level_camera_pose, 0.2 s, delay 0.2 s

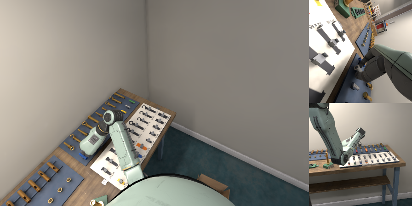R -337 755 326, -43 88 21, -53 -5 -85, 7, tips 19 38 149, 21 74 150, 8 53 90, -13 48 80. Base. Camera 790, 0 76 65, 100 0 0
R416689331457588521447495415007t500500500i500500500m500500500r500500500 B500500500

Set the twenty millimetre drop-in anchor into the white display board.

R416689331457588521448495415000t501514496i502490497m500500497r500500497
